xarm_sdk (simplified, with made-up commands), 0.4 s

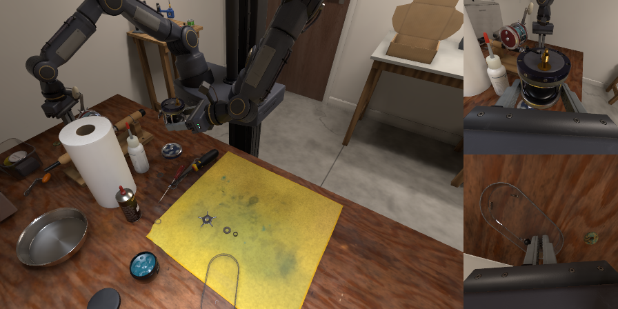R 600 -293 13, 0 -1 -100, 91 40 0, 7. L 459 124 126, 30 -89 -34, -95 -32 0, 69. Base. Camera 898 632 594, -60 -41 -69, -56 83 0
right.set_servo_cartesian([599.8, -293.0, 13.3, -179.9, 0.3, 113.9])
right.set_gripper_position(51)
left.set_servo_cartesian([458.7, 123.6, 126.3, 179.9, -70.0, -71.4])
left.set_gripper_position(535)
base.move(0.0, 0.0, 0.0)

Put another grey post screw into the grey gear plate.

right.set_servo_cartesian([599.9, -293.1, 12.6, -179.8, 0.3, 113.9])
right.set_gripper_position(42)
left.set_servo_cartesian([458.6, 123.7, 126.9, 179.9, -70.1, -71.4])
left.set_gripper_position(459)
base.move(0.0, 0.2, 0.0)
